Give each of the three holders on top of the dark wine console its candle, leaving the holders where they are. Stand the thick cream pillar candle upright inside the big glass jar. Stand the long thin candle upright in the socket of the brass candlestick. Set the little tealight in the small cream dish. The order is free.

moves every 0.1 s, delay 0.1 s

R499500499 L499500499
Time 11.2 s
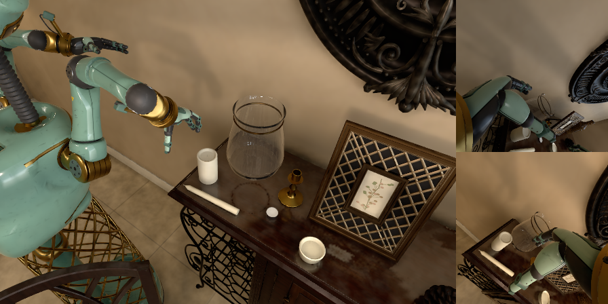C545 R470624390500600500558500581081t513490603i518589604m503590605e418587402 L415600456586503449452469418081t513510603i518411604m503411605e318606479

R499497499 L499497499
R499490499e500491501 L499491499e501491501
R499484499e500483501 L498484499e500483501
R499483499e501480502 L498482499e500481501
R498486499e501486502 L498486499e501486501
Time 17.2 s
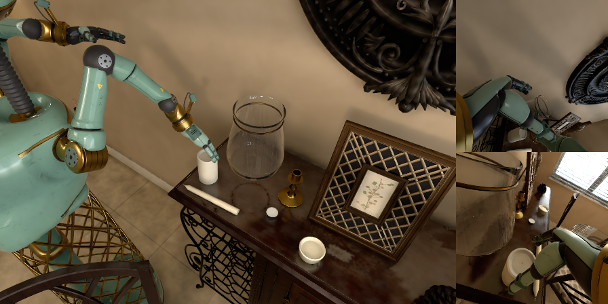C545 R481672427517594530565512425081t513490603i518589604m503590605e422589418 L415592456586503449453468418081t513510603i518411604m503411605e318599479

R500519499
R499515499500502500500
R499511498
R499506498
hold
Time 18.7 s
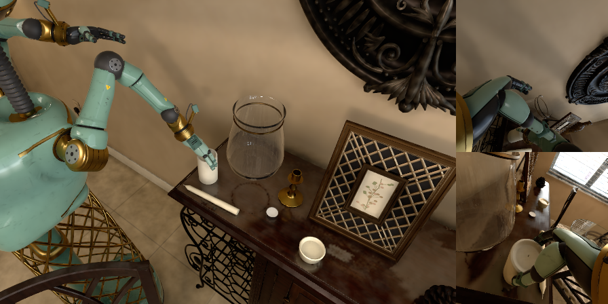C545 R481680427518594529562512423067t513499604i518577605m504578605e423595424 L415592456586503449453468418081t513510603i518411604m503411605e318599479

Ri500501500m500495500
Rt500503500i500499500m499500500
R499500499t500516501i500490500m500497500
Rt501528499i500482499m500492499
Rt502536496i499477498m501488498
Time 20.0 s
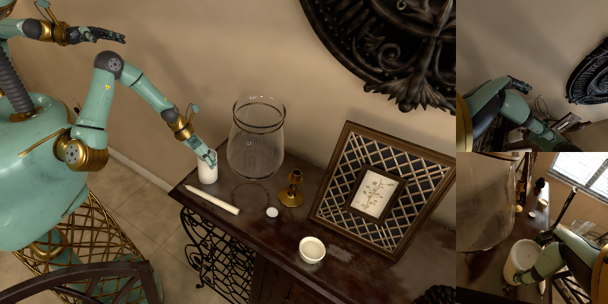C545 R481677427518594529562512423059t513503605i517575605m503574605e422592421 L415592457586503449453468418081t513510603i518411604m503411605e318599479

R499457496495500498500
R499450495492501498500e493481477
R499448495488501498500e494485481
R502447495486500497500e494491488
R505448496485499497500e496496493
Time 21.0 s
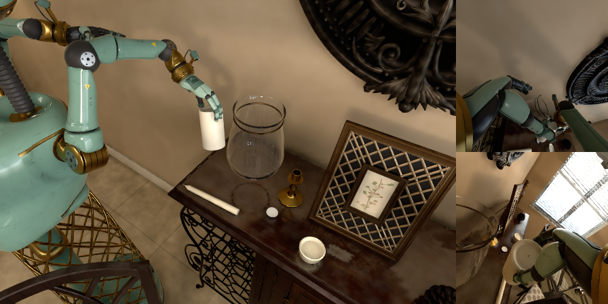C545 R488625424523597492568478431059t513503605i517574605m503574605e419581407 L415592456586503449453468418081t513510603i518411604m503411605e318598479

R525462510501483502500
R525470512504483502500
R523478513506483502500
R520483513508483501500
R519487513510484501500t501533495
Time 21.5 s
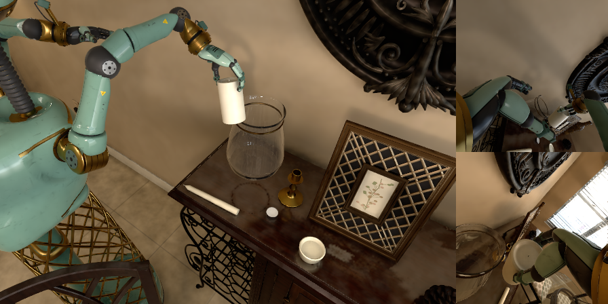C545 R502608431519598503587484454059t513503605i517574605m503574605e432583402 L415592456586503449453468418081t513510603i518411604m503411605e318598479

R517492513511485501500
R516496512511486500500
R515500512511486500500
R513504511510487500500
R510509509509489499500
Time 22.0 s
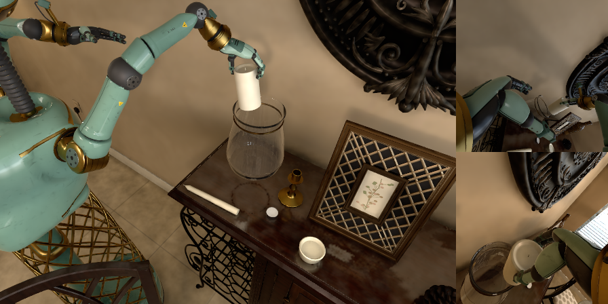C545 R512606439512595527597494477059t513503605i517574605m503574605e443587398 L415592456586503449453468418081t513510603i518411604m503411605e318598479

R507513507508491499500
R503516504505494500500
R499517501503496500500
R497511500
hold
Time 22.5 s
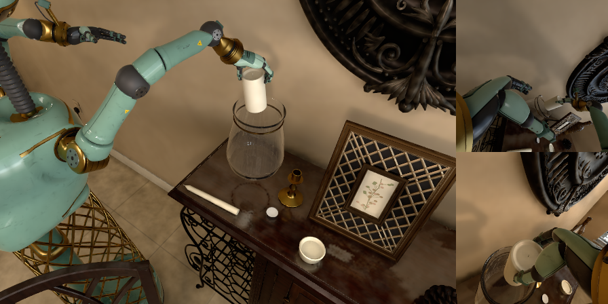C545 R516615443508592538599496490059t512503605i517574605m503574605e445587393 L415592456586503449453468418081t513510603i518411604m503411605e317599479

hold
hold
hold
hold
R495498499
hold
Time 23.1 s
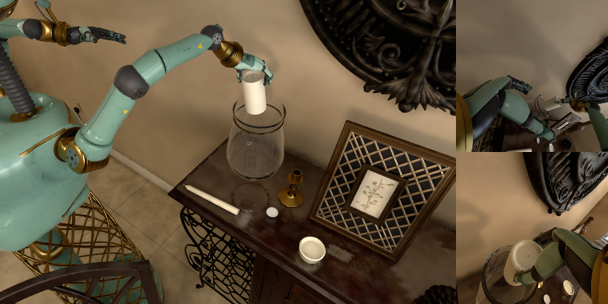C545 R516615443508592538599495490059t512503605i517574605m503574605e445587393 L416592456586503449453468418081t513510603i518411604m503411605e317598479

hold
hold
hold
R499511500500500501500
R502523502499500502500
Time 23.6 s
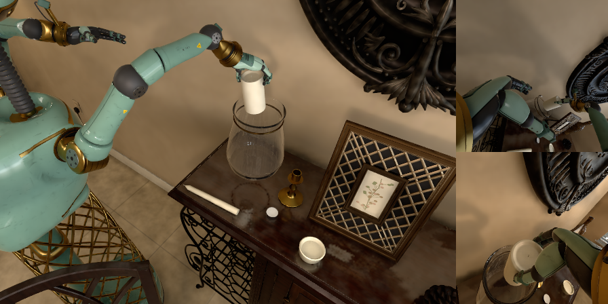C545 R516617443508592538599496490059t512503605i517574605m503574605e445587393 L415592456586503449453468418081t513510603i518411604m503411605e317598479

R505533502499500504500e515514505
R507540501500500505500
R507544498501500505500
R506544497501500504500
R504543501498500504500
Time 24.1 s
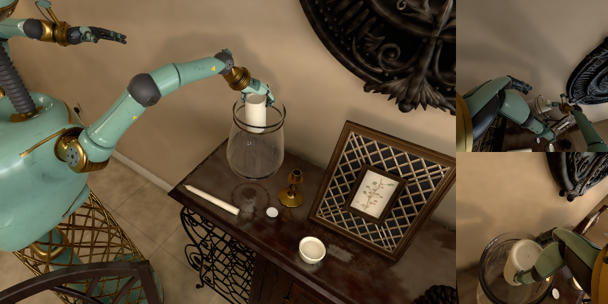C545 R521639444499593538599505490059t512503605i517574605m503574605e452594394 L416592456586503449453468418081t513510603i518411604m503411605e318598479

R503543507494500504500
R502542513492500503500
R502541517491500502500
R504540512495500502500
R506538506500500502500
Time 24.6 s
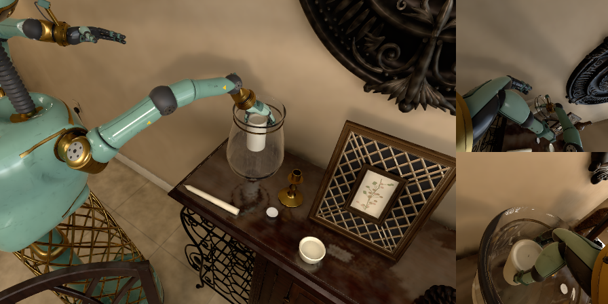C545 R524663450493596526599510489059t512503605i517574605m503574605e458612407 L415592457586503449453468418081t513510603i518411604m503411605e317599479

R508531499504500501500
R507524494506500500500
R503517493506500499500
R499512495504500499500t501525498i499482499m501490499
R497505497t500508500i500494500m500497500
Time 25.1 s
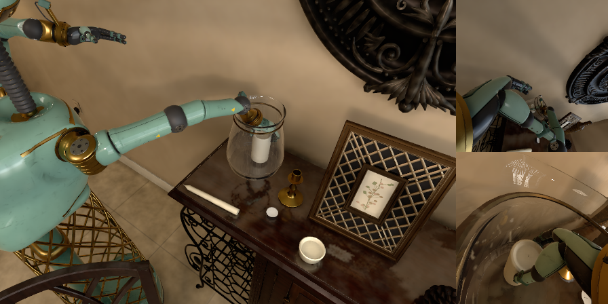C545 R529677450492594533599512490059t512503605i517575605m503575605e462624407 L416592456586503449453469418081t513510603i518411604m503411605e317598479

Rt500499500i500501500m500501500
Rt500498500i500502500m500502500
Rt500498500i500503500m500503500
Rt501498500i500503500m500504500
Rt501491499i500510500m500512500
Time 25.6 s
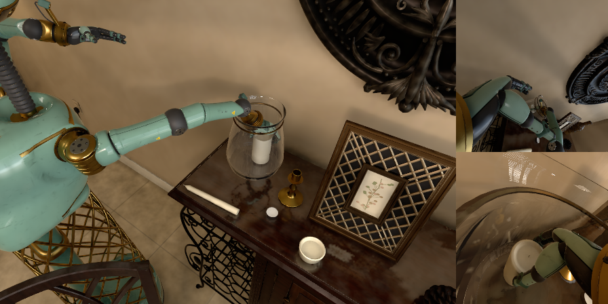C545 R530677450492594533599512490067t512499604i517579605m503579605e462626407 L415592456586503449453468418081t513510603i518411604m503411605e317599479

Rt501491499m501509500
Rt501495500
hold
hold
hold
R493490498
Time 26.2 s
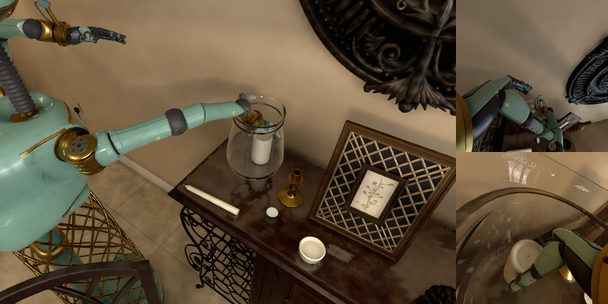C545 R530677450492594533599512490081t513492604i517586605m504587605e462626407 L415592456586503449453468418081t513510603i518411604m503411605e317598479

R490479498498500500500
R485469498495500499500
R481462498494500498500
R482456491499500498500
R485451484504500497500
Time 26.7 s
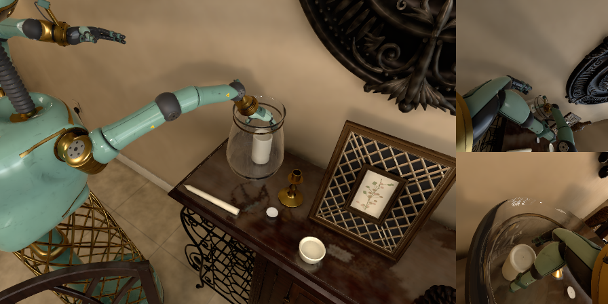C545 R524660449494596529599509489081t513492604i517586605m504587605e458608405 L415592456586503449453468418081t513510603i518411604m503411605e317599479

R487449484506500497500
R489448487506500496500e490475480
R491448491504501496500e491482486
R494451492503502495500t500506501i500497500m500496500
R503469479504507494500t500513501i500489500m500488500
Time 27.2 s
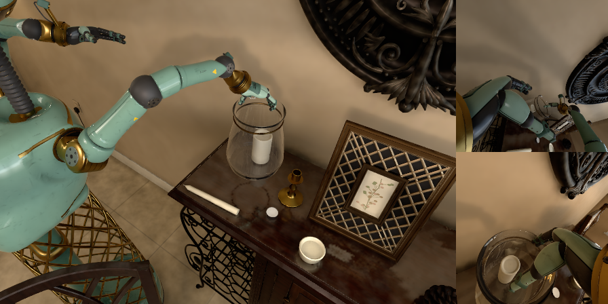C545 R520632443503593538599502488081t513493604i517585606m504587605e451592394 L415592456586503449452469418081t513510603i518411604m503411605e318598479

R513490463506512493500m500488500
R517506454508513493500t500503500m500495500
R516516451509513493500t500501499m500496500
R513521450508514494500t500502500m500498500
R510524452508513495500t500515499i500492500m500494499
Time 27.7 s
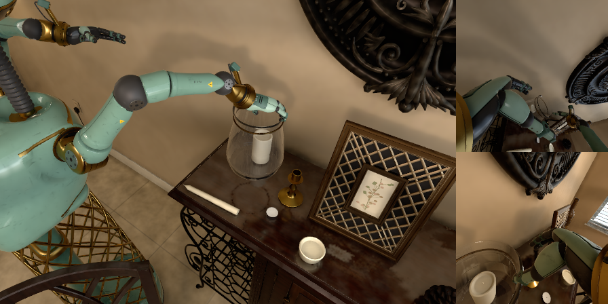C545 R529635419524585548593494465059t513503605i517575605m504575605e447587383 L415592456586503449452469418081t513510603i518411604m503411605e318598479

R508526454508513495500t500503500i500497500m500499500
R505528455508513496500t500515499i500489500m500494500
R502529457508512497500t500494500i501503500m500501500
R500530460507511497500
R498530465506510498500m500503500
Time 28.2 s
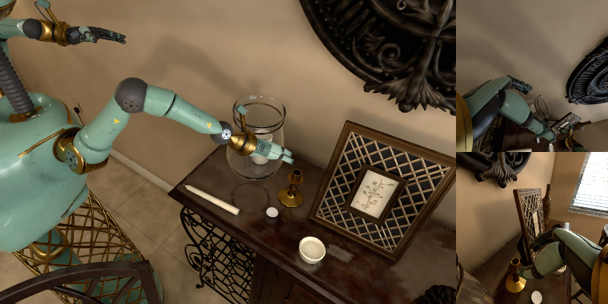C545 R533650396541574553583495444050t513509605i518571605m504572605e450590384 L415592456586503449453468418081t513510603i518411604m503411605e318599479

R497528472506509499500
R496526482504507499500
R496522490503504499500
R497512496
R498504499500501500500
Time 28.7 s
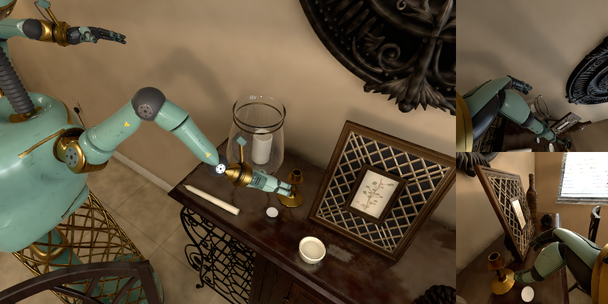C545 R533662386547569554576498436056t513505605i518573605m504573605e456596385 L415592456586503449453468418081t513510603i518411604m503411605e317599479

hold
hold
R498499499
R498499499
R498501500 L498502499
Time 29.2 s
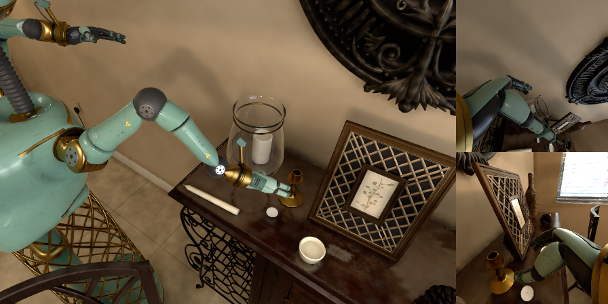C545 R533663386548569554576498435056t513505605i518573605m504573605e456596386 L415592456586503449453468418081t513510603i518411604m503411605e318598479

R498506500e501509505 L498507500e502507501
R498513500e501517504 L498514500e502515500
R498519500e501522501 L498520500e502520500
R499524500e503525501 L498524500e502522501
R499525499e504526502 L498526500e502522502
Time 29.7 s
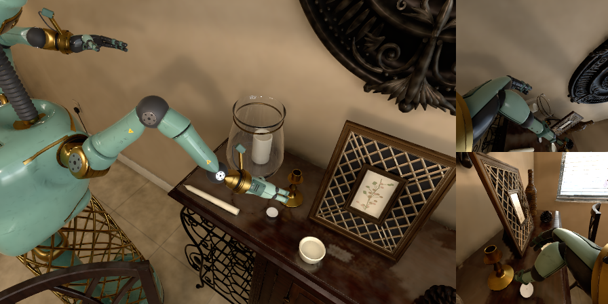C545 R533671387548569554576498435056t513505605i518573605m504573605e456605387 L415601456586503449453468418081t513510603i518411604m503411605e317607479

R498522499e502523502 L498523499e502521501
R498519500e501521501 L498520499e502520501
R498518500e501521500 L498519499e502519501
R498518500e501521500 L498519500e502519500
R498519500e501522501 L498519500e502520500
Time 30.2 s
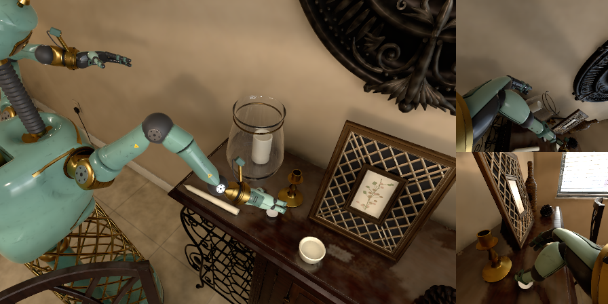C545 R533683386548569554576498435056t513505605i518573605m504573605e456616387 L415613456586503449453468418081t513510603i518411604m503411605e317618479

R498520500e501522501 L498520500e502521501
R498520499e501522501 L498521499e502520501
R499518499e500521500 L498519499e502519500
R499513500e498517499 L498513500e503518499
Re498510499 L498506500e503511500
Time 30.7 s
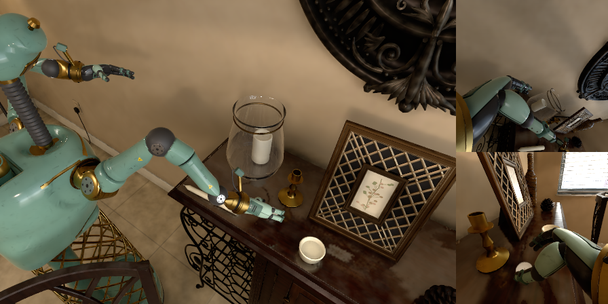C545 R533693387548569554576498435056t513505605i518573605m504573605e456627387 L415623456586503449453468418081t513510603i518411604m503411605e317629479

R498500499
hold
hold
hold
R499508502
R500516503499501500500
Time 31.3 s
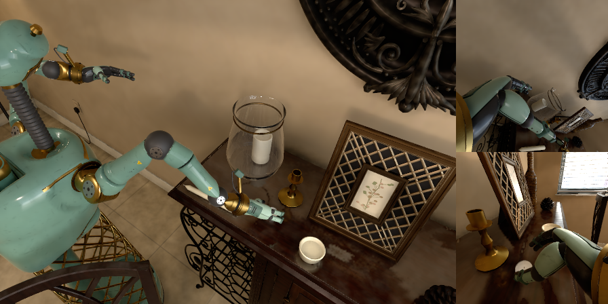C545 R533694386548569554576498435056t513505605i518573605m504573605e456628387 L415623456586503449453468418081t513510603i518411604m503411605e318630479

R501518503
R501516502499501501500
R500513501
R499510501
hold
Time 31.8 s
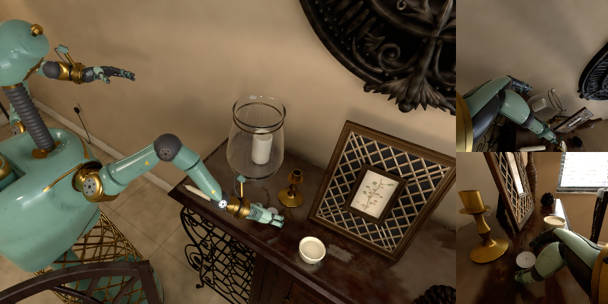C545 R534703388548571552575498434056t513505605i518573605m504573605e460634391 L415623456586503449453468418081t513510603i518411604m503411605e318629479

hold
hold
Rt500504500i500496500m499496500
R499502500i500495500m499495500
Rt500505500i500495500
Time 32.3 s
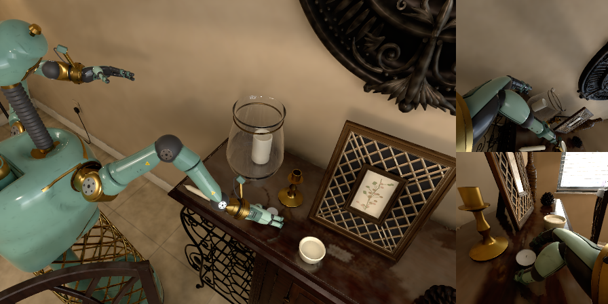C545 R534703388548571552575497434053t513507605i518571605m505574605e460635391 L415623456586503449453468418081t513510603i518411604m503411605e318629479

Rt500504500i500495500
Rt500504500i500495500m498495501
Rt499504500i500495500
Rt499504500i500495500m499500500
Rt500504500i500495500m499500500
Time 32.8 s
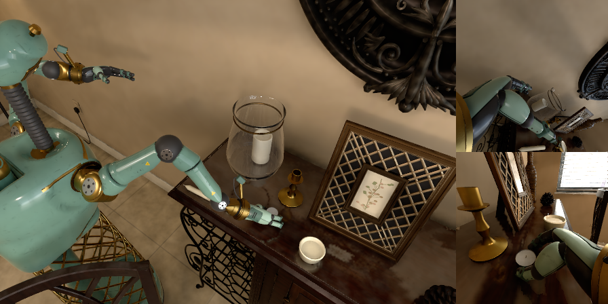C545 R534703388548571552575497434043t513513605i518564605m505573605e460635391 L415623456586503449452468418081t513510603i518411604m503411605e318629479

Rt500504500i500495500
Rt500501500i500499500
Rt500505499i499497499m499497500
Rt501509499i499494499m499496500
Rt501510498i499493498m499495500
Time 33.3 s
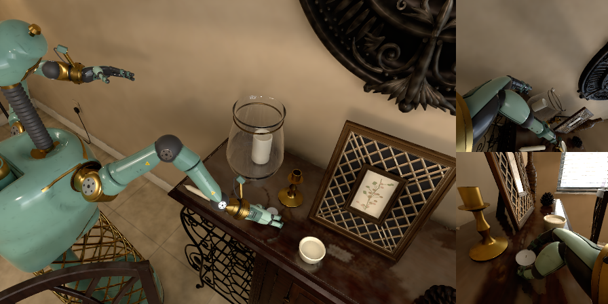C545 R534703388548571552575497434040t513515605i518562605m505573605e460635391 L415623456586503449453468418081t513510603i518411604m503411605e318629479

Rt501510498i500492498m499494500
hold
Ri500491499
hold
R499500501
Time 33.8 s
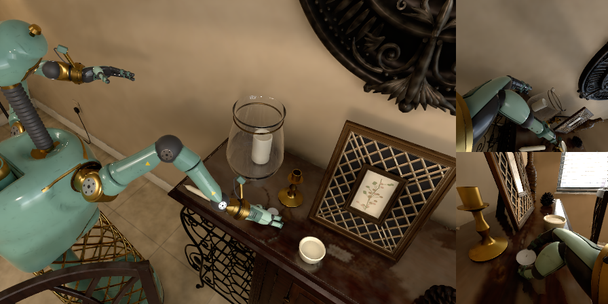C545 R534703388548571552575497434038t512516604i518562606m505572605e460635391 L415623456586503449453468418081t513510603i518411604m503411605e318629479

R503492501499502500500
R510483500498504499500
R521477494496506499500t501507499i500492498m499500500
R530477485495509498500t501504500i500494499m499502500
R532479474496511498500t501503500i499495499
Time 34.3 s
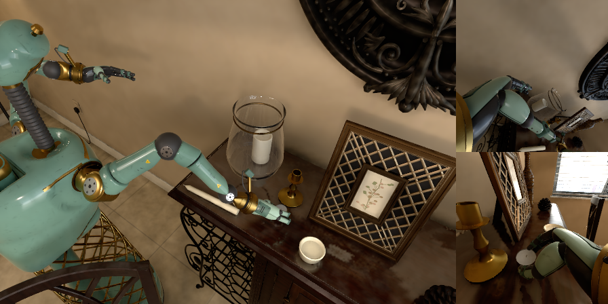C545 R544695385553573543569492428037t512515604i518561605m503568605e460635392 L415623456586503449453468418081t513510603i518411604m503411605e318630479

R531482465498513498500t501505499i499495499m500501500
R525485459501513498500t501507499i499494499
R519487458503513499500t501509499i500493499m500499500
R512491460504512500500t501509499
R506496465504510500500t501510498i500492498m500498500
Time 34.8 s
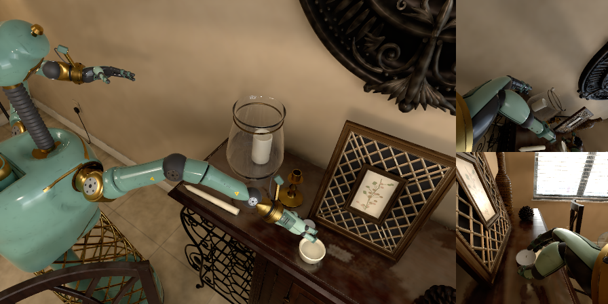C545 R557688364562572532550494414037t513516604i518562606m503569605e465644379 L415623456586503449452468418081t513510603i518411604m503411605e317630479

R502503473503508500500m500499500
R499509482502505500500t501509499i499491498m500498500
R498507491501503500500t501505500i500493499m501500500
Rt501504500i500494499m500501500
hold
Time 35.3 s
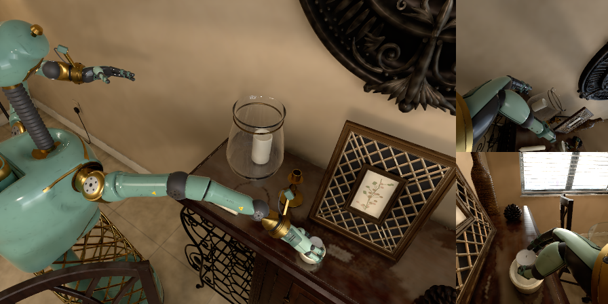C545 R559690355564571529543498410037t512515605i518561605m504568605e466650374 L415623456586503449453468418081t513510603i518411604m503411605e317630479

R496500500500500499500t501506499
hold
hold
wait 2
R496498501
hold
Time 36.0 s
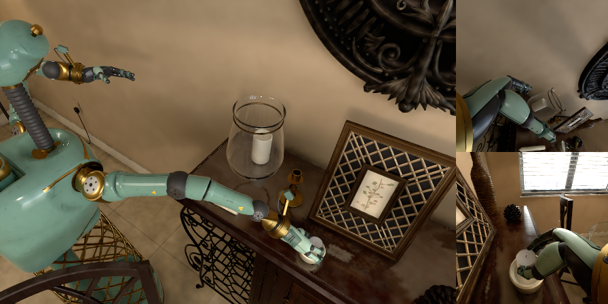C545 R559691355565571529543498410037t512515604i518561605m503569605e466650374 L415623456586503449453468418081t513510603i518411604m503411605e317630479

hold
hold
R495506501
R493513502
R494513502
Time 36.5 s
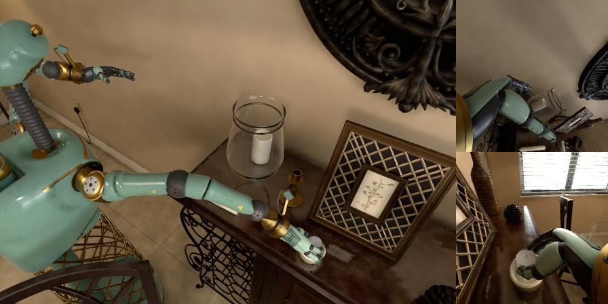C545 R558692356565570529543498410037t512515604i518561605m503569605e466650376 L415623456586503449453468418081t513510603i518411604m503411605e317630479

R496510501t501504499i499496499
R496506500t500501500i500499500
Rt500499500i500501500m499501500
Rt499497500i500501500m499503500
hold
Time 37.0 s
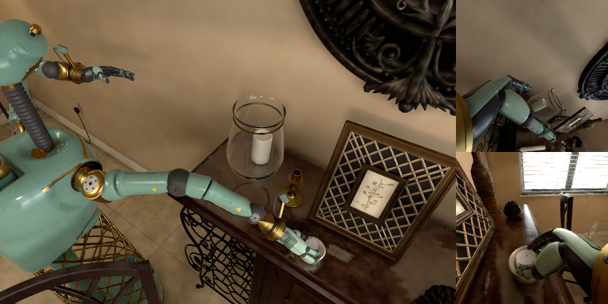C545 R557695357565570529543497410038t513516604i518563606m504568604e467651376 L415623456586503449453468418081t513510603i518411604m503411605e318629479

hold
Ri500499500
Rm498504501
Rt498496501
Rt498492501i500502500m498508501
R498502498t498491501m498509501
